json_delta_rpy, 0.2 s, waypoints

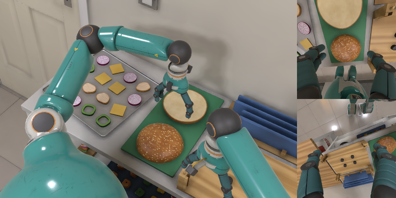R 323 -184 283, 0 0 -100, 0 100 0, 126, tips 0 -75 146, 12 74 147, -12 74 147. L 500 132 169, 1 -1 -100, 19 -98 1, 106, tips 0 62 146, 12 -61 147, -12 -61 147. Base. Camera -149 -472 1168, 44 50 -74, 78 -63 4

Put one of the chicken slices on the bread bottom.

{"left": {"position": {"x": -14.5, "y": 51.3, "z": 0.0}, "rotation": {"roll": 0.1, "pitch": 0.4, "yaw": 7.5}, "grip": 0.72, "thumb": {"thumb_x": 0.0, "thumb_y": -5.5, "thumb_z": 0.0}, "index": {"index_x": 0.0, "index_y": 11.2, "index_z": 0.0}, "middle": {"middle_x": 0.0, "middle_y": 11.2, "middle_z": 0.0}}}
